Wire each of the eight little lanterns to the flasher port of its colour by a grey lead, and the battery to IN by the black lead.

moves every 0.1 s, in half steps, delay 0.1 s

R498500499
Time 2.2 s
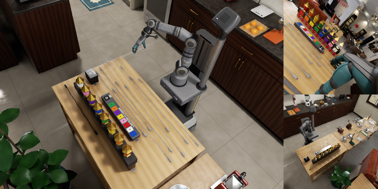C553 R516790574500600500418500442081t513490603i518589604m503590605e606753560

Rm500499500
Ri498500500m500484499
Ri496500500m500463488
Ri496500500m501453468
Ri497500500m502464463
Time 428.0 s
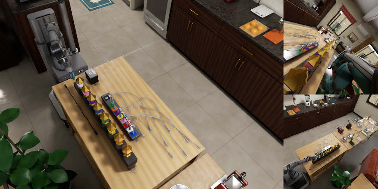C553 R398796499511598483557480420014t514520591i514558591m506536562e346769597

B505456500
B504464500
B503472500
B502481500
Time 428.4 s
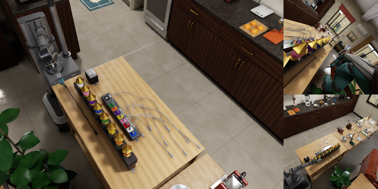C553 R385796487511598483557480420014t514520591i514558591m506536562e332769585

B501491500
hold
hold
hold
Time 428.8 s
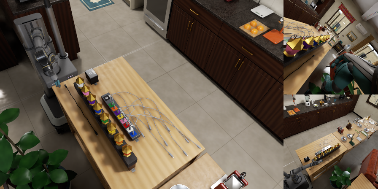C553 R381796483511598483557480420014t514520591i514558591m506536562e328769582

hold
R498506504502496501500
R497512510506490501500
R496524518513480502500
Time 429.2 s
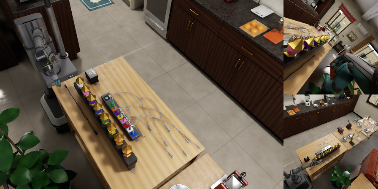C553 R381796484511598484558480421014t514520591i514558591m506536562e329769582

R496532525517472502500
R496540531521466504500
R494544535521464504500
R493546537522462504500
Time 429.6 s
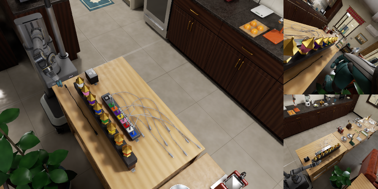C553 R380801489511599495570488429014t514520591i514558591m506536562e328769581

R495546538523460503500
R495548538525460504500
R495546538523460503500
R495548538522460504500
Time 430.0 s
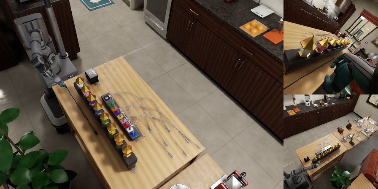C553 R379809496509599510584498446014t514520591i514558591m506536562e327770577

R497548538522460504500
R497548538524460505500
R495548538524460505500
R495548538524460505500
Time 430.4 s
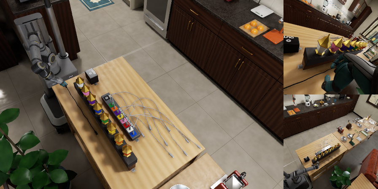C553 R378816502503597523593505465014t514520591i514558591m506536562e325771572

R495548538523462503500
R497548538523462503500
R497548538523462503500
R498548539522460504500
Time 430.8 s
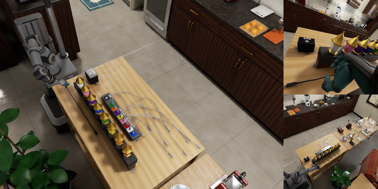C553 R377825510493593537599511491014t514520591i514558591m506536562e323773565

R497548538522460504500
R496548540522460504500
R496548540522460504500
R496548540522460504500
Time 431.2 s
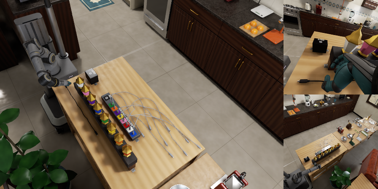C553 R376833517481587546598513516014t514520591i514558591m506536562e323776558

R497548541522460504500
R496552540522462504500e503532454
R494560539522464504500
R489568535521466504500
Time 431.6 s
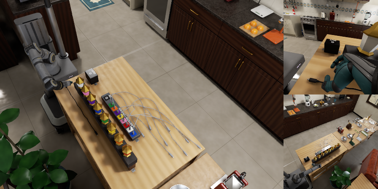C553 R375841524470581550592512537014t514520591i514558591m506536562e324781551

R487572531519470503500
R488564525514476503500
R491550518510484503500
R494530508504490500500
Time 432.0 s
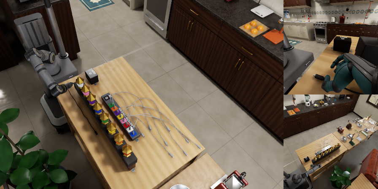C553 R373853530458574553583508555014t514520591i514558591m506536562e325787543

R496514503
hold
hold
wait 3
R499498502
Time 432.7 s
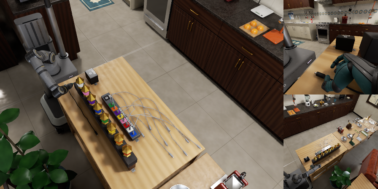C553 R372856531456573552581507558014t514520591i514558591m506536562e325789542

hold
hold
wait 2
R495508506t500501500i500499500
R488518516i499500500
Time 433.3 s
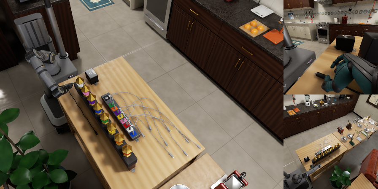C553 R372856531456573552581507558014t514520591i514558591m506536562e325788542

R480530526499500502500t500503499i500498499
R479538530t500501500i500499500
R484538523
R491532513
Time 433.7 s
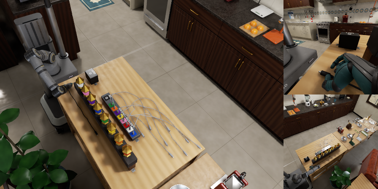C553 R369861535456573552581508558012t514522590i514557591m506536562e324787543

R496520504
hold
R498506499
Rt500504500i500497502
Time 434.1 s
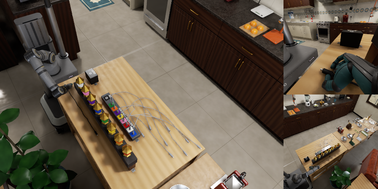C553 R369864536456573552581507558012t514522591i515556590m506536562e324788542

hold
Rt500501500
Rt500497500i500496501
Ri500496501
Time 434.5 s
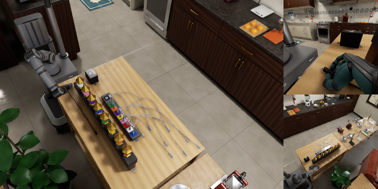C553 R369864536456573552581507558008t514524591i515554591m506536562e324788542

Ri500496501
Ri500496501
Ri500496501
Ri500496501
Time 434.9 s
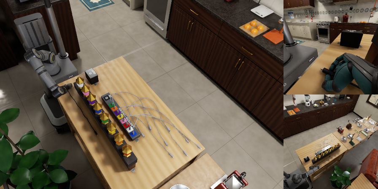C553 R369864536456573552581507558009t514521591i516549591m506536562e324788542

Ri500496501
Ri500496501
Ri500496501
Rt500504498i500499499
